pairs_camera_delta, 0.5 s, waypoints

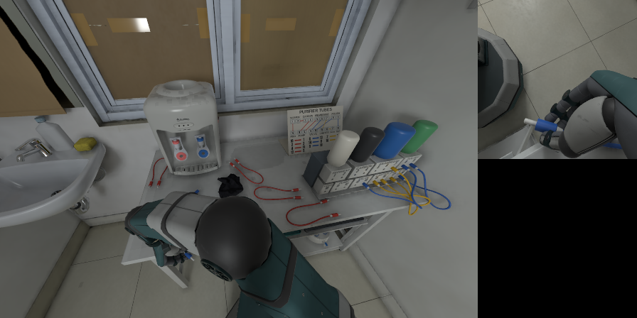R -191 345 578, 66 37 66, -56 83 9, 8, tips 15 34 124, 22 58 126, 4 56 125. Base. Camera 1397, 0 -75 -66

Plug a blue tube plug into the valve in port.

position x=+2 y=-33 z=-42 rotation rx=+0.1 ry=+0.0 rz=+0.0 grip=-8 thumb thumb_x=+2 thumb_y=+16 thumb_z=-5 index index_x=-1 index_y=-12 index_z=-4 middle middle_x=+1 middle_y=-5 middle_z=-2 | base forward=+0 left=+0 turn_left=+0.0
